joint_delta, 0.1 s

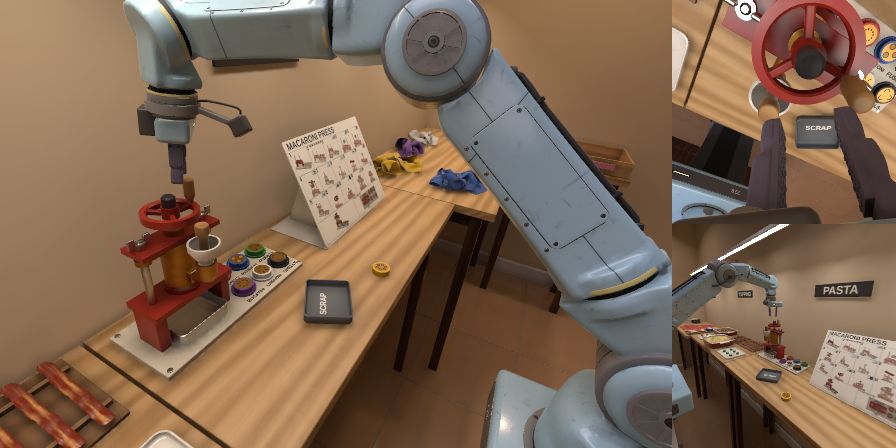R joints 7 43 23 55 -42 96 -59, 696 43 320, 6 6 -100, 66 -75 0, 31. Torso joints 585. Base. Camera 266 385 528, 38 -79 -48, -88 -46 7

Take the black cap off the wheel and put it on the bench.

R495534504470512472510501 B500500500
